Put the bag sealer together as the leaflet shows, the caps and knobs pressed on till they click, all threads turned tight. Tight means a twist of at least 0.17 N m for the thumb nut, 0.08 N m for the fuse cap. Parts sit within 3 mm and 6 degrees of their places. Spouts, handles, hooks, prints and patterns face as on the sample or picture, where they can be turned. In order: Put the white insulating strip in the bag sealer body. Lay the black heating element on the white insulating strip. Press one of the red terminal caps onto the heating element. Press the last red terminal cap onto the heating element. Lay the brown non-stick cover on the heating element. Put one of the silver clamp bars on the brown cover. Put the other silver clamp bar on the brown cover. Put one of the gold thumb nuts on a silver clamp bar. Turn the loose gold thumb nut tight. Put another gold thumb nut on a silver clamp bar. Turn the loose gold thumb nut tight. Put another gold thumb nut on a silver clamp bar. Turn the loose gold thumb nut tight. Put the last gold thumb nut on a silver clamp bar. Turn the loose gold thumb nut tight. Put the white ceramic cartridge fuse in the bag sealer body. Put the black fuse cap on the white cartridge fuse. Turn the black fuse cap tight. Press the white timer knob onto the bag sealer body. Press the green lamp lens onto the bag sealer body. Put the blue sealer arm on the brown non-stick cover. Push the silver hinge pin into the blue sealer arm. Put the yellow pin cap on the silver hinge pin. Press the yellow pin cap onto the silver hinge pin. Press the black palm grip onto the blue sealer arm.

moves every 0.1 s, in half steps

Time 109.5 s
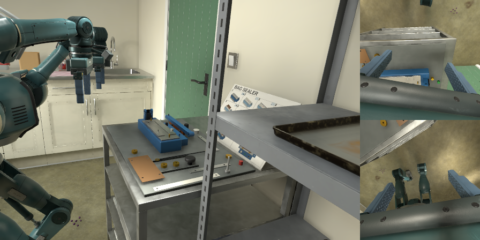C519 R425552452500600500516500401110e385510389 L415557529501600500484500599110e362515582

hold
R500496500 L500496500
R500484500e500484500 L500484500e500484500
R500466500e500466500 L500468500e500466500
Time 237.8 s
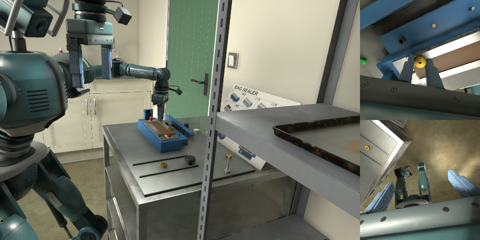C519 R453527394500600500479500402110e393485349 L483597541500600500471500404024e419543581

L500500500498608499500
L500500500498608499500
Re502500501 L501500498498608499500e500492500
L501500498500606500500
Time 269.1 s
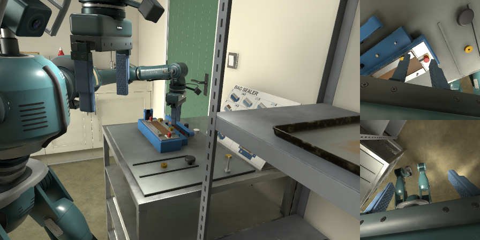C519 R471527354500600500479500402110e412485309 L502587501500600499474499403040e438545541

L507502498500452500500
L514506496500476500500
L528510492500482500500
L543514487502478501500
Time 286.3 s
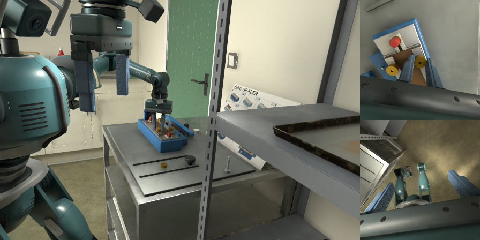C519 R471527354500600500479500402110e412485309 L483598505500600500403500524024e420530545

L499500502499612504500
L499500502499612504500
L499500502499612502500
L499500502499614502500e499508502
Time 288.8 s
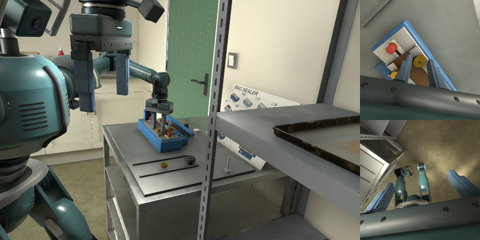C519 R471527354500600500479500402110e412485309 L483598505499600501404498529031e421530545

L500500500501388498500
L500500500501388498500
L500500500501388498500
L500500500501388498500
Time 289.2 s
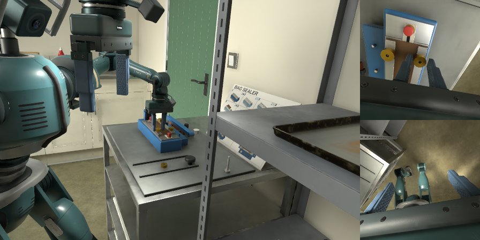C519 R471527354500600500479500402110e412485309 L483598505499600500414499449031e421530545

L500500500501388498500
L500500500501388498500e496504502
L500500500501388498500
L501500498501388498500
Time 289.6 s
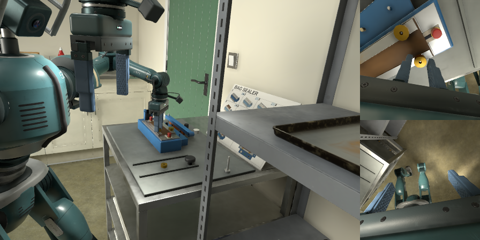C519 R471527354500600500479500402110e412485309 L483598505500600500481500402031e420530545

L500500500503386500500
L500500500503388500500
L500500500501388498500
L500500500501390498500
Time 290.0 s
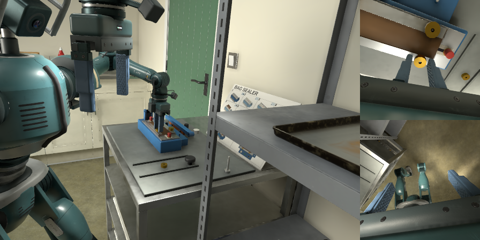C519 R471527354500600500479500402110e412485309 L483598505500600501560501420031e420529545

L500500500501388498500
L500500500501388498500
L500500500501388498500e499506502
L500500500501388498500
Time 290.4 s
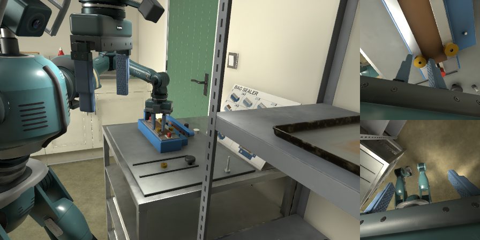C519 R471527354500600500479500402110e412485309 L483598505500600501600500490031e420529545

L500500500501388498500
L500500500501392498500
L500500500500412500500
L500500500500440500488
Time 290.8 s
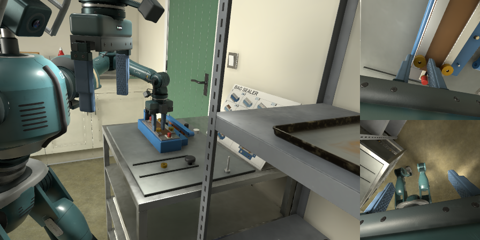C519 R471527354500600500479500402110e412485309 L483598505500600501581500558031e421529545

L500500500500488500500
L500500500500536500500
L500500500499576502492
L500500500499600502500
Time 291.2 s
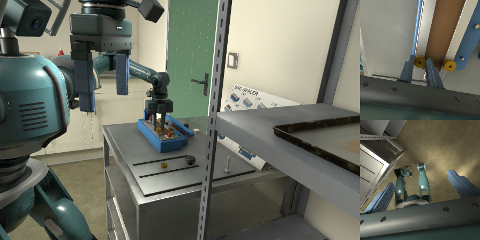C519 R471527354500600500479500402110e412485309 L483598505500600501596500528024e421529544

L500500500499610502500
L500500500499612502500
L500500500499612502500
L500500500499612502500e499508502
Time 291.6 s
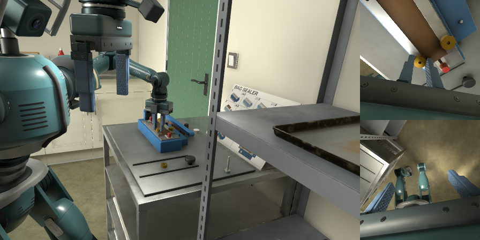C519 R471527354500600500479500402110e412485309 L483598505500600501585500448024e420529544

L500500500499612502500
L500500500500614503500
L500500500500614503500
L500500500499612502500
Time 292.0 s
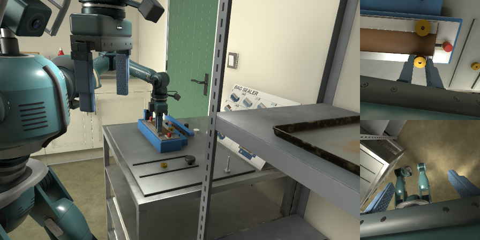C519 R471527354500600500479500402110e412485309 L483598505500600500518500402024e420530545

L500500500499612502500
L499500502499610502500
L499500502499610502500
L499500502499612502500
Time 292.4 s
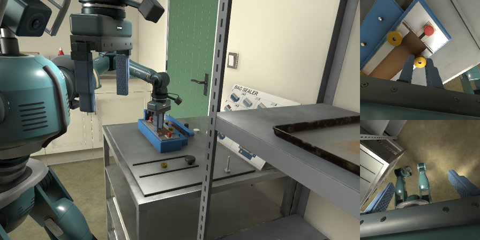C519 R471527354500600500479500402110e412485309 L483598505500600500440500420024e420529545

L499500502497612503500
L499500502497614503500
L499502502499612502500e499508502
L499502502499612502500
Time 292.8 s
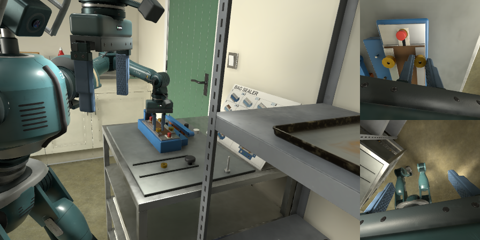C519 R471527354500600500479500402110e412485309 L483598505500600500400500491024e420530545

L499502502499612502504
L499502502500612503500
L499502502500612503500
L499502502499612504500
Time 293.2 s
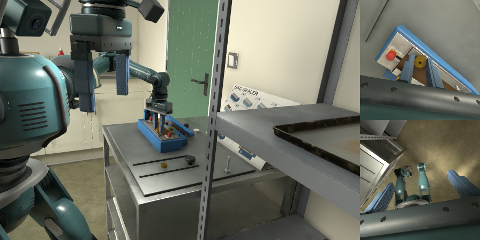C519 R471527354500600500479500402110e412485309 L483598505500600501427499568024e420530545

L499502502499612504500
L499502502500612503500
L499502502499612502500
L499502502499608502500
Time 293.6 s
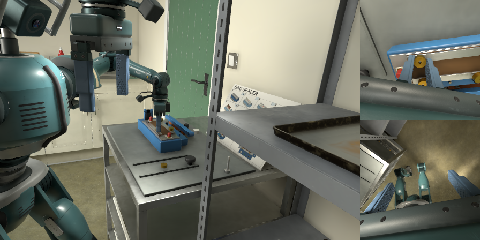C519 R471527354500600500479500402110e412485309 L483598505499600501501499600024e421530545

L499502502499588502500
L500500500500566500500
L500500500500536500500
hold
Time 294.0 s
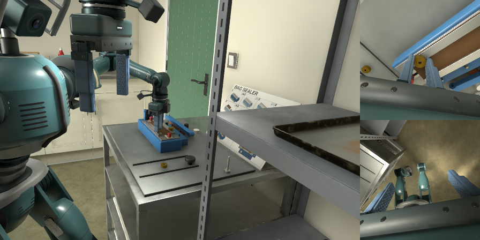C519 R471527354500600500479500402110e412485309 L483598505499600501540499592024e421530545

hold
L499500502500476500510e500508500
L499500502500450500507
L500500500501422498500
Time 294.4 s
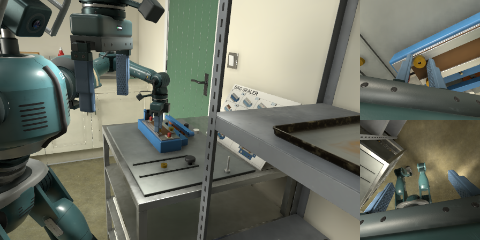C519 R471527354500600500479500402110e412485309 L483598505499600501516499599031e420531545

L500500500501400498500
L501500498501390498500
L500500500501388498500
L500500500500388500500
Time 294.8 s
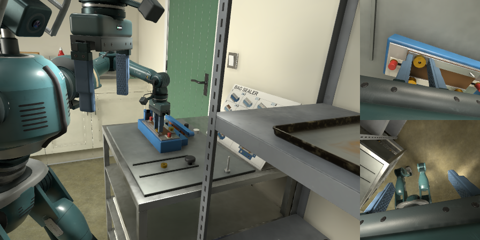C519 R471527354500600500479500402110e412485309 L483598505499600501440499580031e421530545

L500500500500388500500
L501500498501388498500
L500500500501388498500
L500500500501388498500e496504502
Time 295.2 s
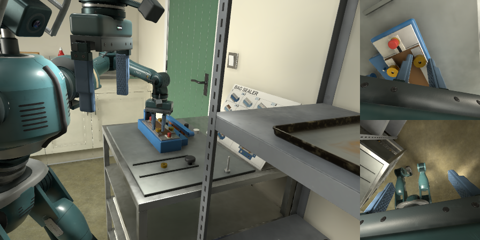C519 R471527354500600500479500402110e412485309 L483598505499600500400499509031e421530545

L500500500501386498500
L500500500501388498500
L500500500503390500500
L500500500503388500500
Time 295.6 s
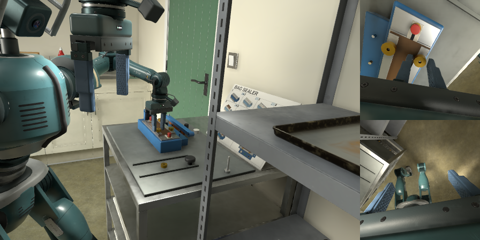C519 R471527354500600500479500402110e412485309 L483598505499600500426500432031e420530545

L500500500501388498500
L500500500501388498500
L500500500501388498500
L500500500501388498500
